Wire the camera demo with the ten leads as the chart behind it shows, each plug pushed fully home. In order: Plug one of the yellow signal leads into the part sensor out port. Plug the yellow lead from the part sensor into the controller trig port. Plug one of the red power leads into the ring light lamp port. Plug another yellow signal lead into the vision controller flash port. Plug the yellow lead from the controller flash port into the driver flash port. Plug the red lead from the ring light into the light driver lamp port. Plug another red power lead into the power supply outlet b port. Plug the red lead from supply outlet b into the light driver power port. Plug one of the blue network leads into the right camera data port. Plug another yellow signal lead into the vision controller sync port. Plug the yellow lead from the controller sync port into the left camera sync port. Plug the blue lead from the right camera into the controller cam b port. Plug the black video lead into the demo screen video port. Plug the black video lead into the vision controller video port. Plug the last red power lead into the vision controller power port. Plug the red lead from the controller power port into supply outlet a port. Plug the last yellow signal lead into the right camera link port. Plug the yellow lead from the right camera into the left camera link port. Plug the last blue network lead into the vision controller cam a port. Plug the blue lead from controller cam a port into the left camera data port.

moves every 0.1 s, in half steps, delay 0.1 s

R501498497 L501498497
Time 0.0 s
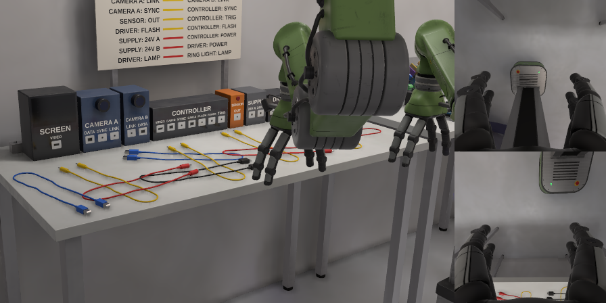C518 R612600568500600500420500440126t518426647i518574647m482574647r482426647e618562495 L535600535500600500580500560126t518574647i518426647m482426647r482574647e538552460

hold
hold
L499500498
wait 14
R499500498 L498498496500498500500t500499500i500501500m500501500r500499500
R495498498t500506500i500494500m500494500r500506500 L493498494500492500500t500494500i500506500m500506500r500494500
R490496498t500512500i500489500m500489500r500511500 L488496492500482500500t500488500i500512500m500512500r500488500
R481494498t500511500i500489500m500489500r500511500 L477494488500466500500t500489500i500511500m500511500r500489500
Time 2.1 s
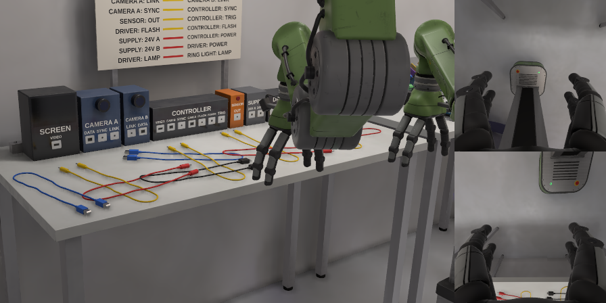C518 R611599568500600500420500440124t518430647i518570647m482570647r482430647e618561496 L533600535500600500577500563123t518570647i518430647m482430647r482570647e537552460

R475490498t500509499i500490499m500490499r500510499 L466492483500450500500t500491500i500511500m500511500r500489500
R469488499t500506500i500489500m500489500r500511500 L457490478500438500500t500494500i500511500m500511500r500489500
R464488499t500505500i500489500m500489500r500511500 L453488475500430500500t500495500i500511500m500511500r500489500
R462488500t500505500i500488500m500488500r500512500 L453488475500426500500t500495500i500511500m500511500r500489500
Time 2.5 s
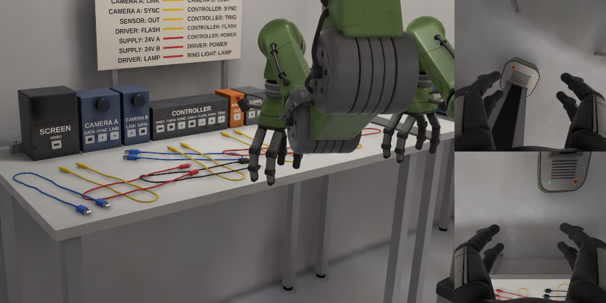C518 R605598569500600500420500440097t518442647i518555647m482555647r482445647e618560497 L526598532501600500546500589096t518557647i518445647m482445647r482555647e536553458

R462488500t500507500i500489497m500489497r500511497 L455488474500426500500t500493500i500511497m500511497r500489497
R461488500t500508500i500489493m500489493r500511493 L454488473498426501500t500492499i500511492m500511492r500489492
R462488500t500508500i500487486m500487486r500513486 L457488474498426501500t500492500i500512487m500512487r500488487
R462488500t500509497i500488487m500488487r500512487 L460488474499426503500t500491497i500512487m500512487r500488487e497490488
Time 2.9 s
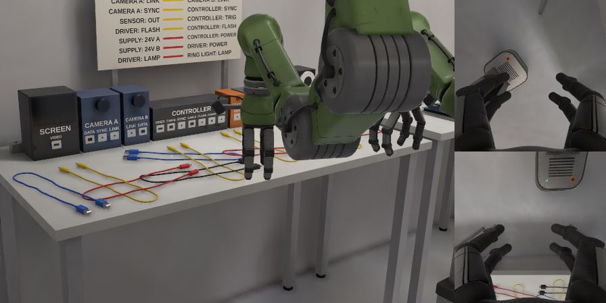C518 R596595569500600500420500440073t518451647i518540642m482540642r482460642e618558499 L515595526501600500491500600072t518549646i518460642m482460642r482540642e535555455

R462486500t500509493i500491491m500491491r500509491e494496516 L462488474499426503500t500491493i500509492m500509492r500491492e499482487
R462486500t500509490i500497497m500497497r500503497 L462488475500426500500t500491489i500503496m500503496r500497496e498482490
R463488501t500511487i500498499m500498499r500502499 L464488475500426500500t500489487i500502499m500502499r500498499e497488493
R463488501t500510492 L465486476498426501500t500489493i500505498m500505498r500495498e497488495
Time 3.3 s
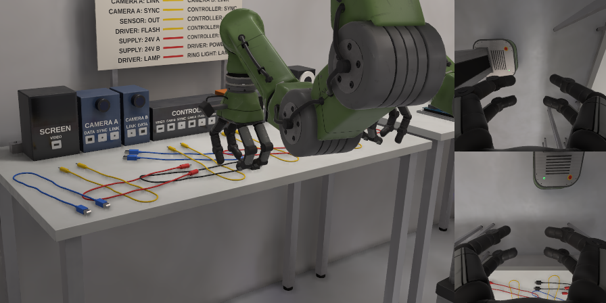C518 R588593569500600500420500440050t518464638i518529631m482529631r482471631e617556502 L507593521500600501439500579050t518536637i518470631m482470631r482530631e534552452

R462486500t500509500i500488495m500488495r500512495 L466488478498426501500t500487500i500518493m500518493r500482493e497486495
R462486500t500494505i500499500m500499500r500501500 L467488480500426500500t500504503i500501500m500501500r500499500e497488497
R462488500t500497499 L468488479500424500500t500503497i500495502m500495502r500505502e497488497
R463488501t500500495e489482514 L470488483500424500500t500497495i500496503m500496503r500504503e494492501
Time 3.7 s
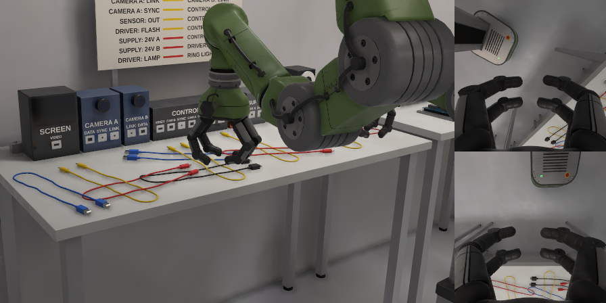C518 R579590570500600500420500440040t518468636i518524629m482524629r482476629e615554506 L499590517500600500406500533034t518529635i518479628m482479628r482521628e534550451

R464488499t500505495e490476511 L469488486498426501500t500498496i500496501m500496501r500504501e494498505
R464488499i500493498m500493498r500507498e488478512 L467486486498426501500t500500499e492494506
R463488501t500512495i500480491m500480491r500520491e488480512 L470488487500428500500e492494506
R468488502t500501500i500502500m500502500r500498500 L473488488501436502500
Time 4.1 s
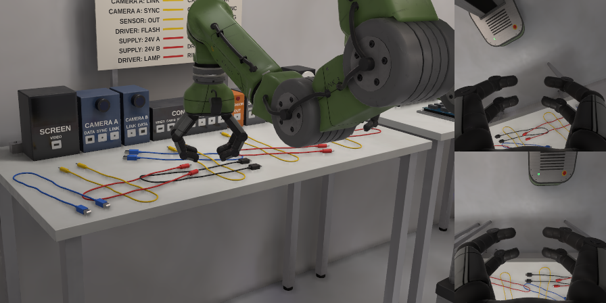C518 R571588570500600500420500440035t518472631i518524629m482524629r482476629e612549509 L492587514501600500403500477039t518528630i518473630m482473630r482527630e532548452

R473490499t500497501 L476490491498444501500
R482492499 L482494495500460500500e492492506
R488494499 L490496498500476500500
L497496497500488500500
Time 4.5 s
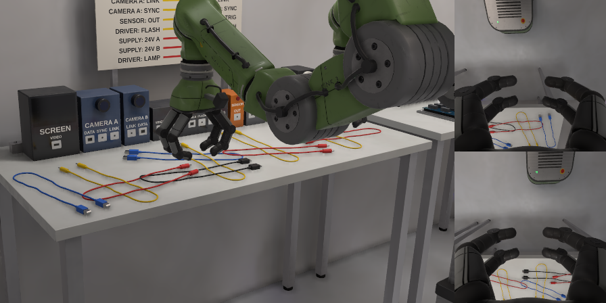C518 R565586571500600500420500440039t518472631i518527630m482527630r482473630e610547511 L487586512500600500418500443040t518528630i518473630m482473630r482527630e530547453

R499498498
hold
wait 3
L503500497
R503498497
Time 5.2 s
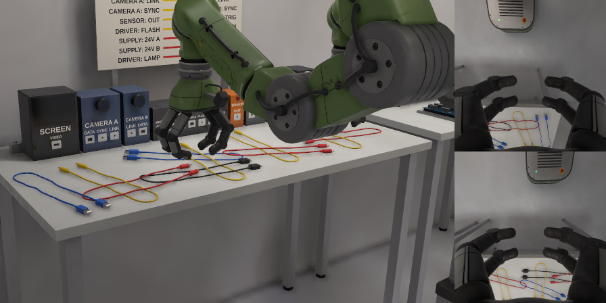C518 R565586571500600500420500440040t518472631i518528630m482528630r482472630e609547512 L487586512500600500420500440040t518528630i518473630m482473630r482527630e530547453

hold
hold
hold
R502502499e500504500 L502502499e500502500
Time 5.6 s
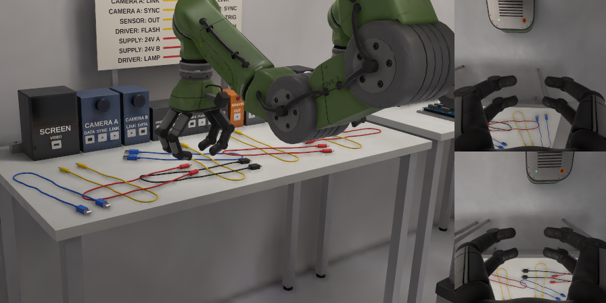C518 R565586570500600500420500440040t518472631i518528630m482528630r482472630e609546512 L487586512500600500420500441040t518528630i518473630m482473630r482527630e530547453

R502512499e500514500 L501512497e500514500
R502526499e500528500 L501526497e500528500
R502540499e500538500 L502538499e500538500
R501548497e500544500 L502546499e500544500
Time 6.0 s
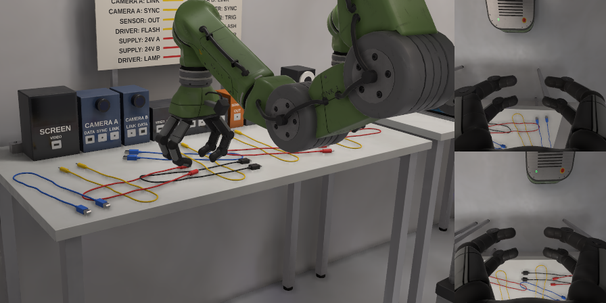C518 R565590570500600500420500440040t518472631i518528630m482528630r482472630e609550512 L487590512500600500420500440040t518528630i518473630m482473630r482527630e530550453

R501546497e500546500 L501546497e500546500
R499542498e500544500 L501544497e500546500
R500542500e500544500 L502544499e500544500
R501544497e500546500 L502544499e498544501
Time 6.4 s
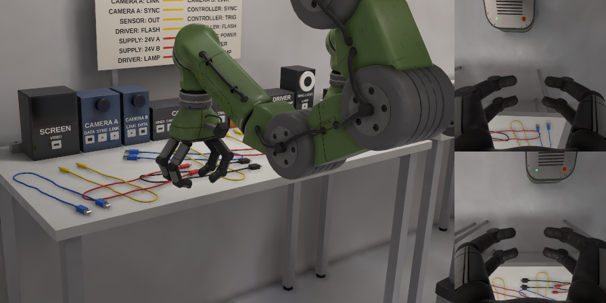C518 R565601570500600500420500440040t518472631i518528630m482528630r482472630e610559512 L487601512500600500420500440040t518528630i518473630m482473630r482527630e530560453

R501542497e500544500 L501542497e498544501
R502540499e500542500 L501540497e498542501
R502540499e500542500 L502538499e498542501
R501538497e500542500 L502538499e499540503
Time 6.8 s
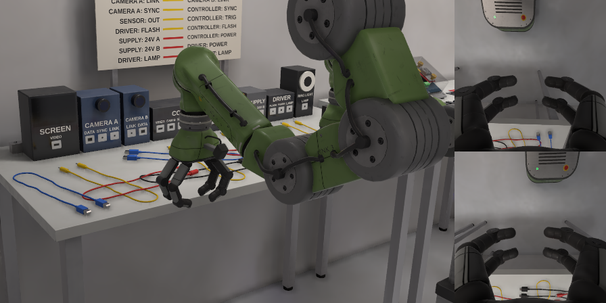C518 R565610570500600500420500440040t518472631i518528630m482528630r482472630e610569512 L487610512500600500420500440040t518528630i518473630m482473630r482527630e530570453

R501532497e498536501 L499534498e498536501
R502520499e497526503 L501522497e499526503
R502508499e498512501
hold
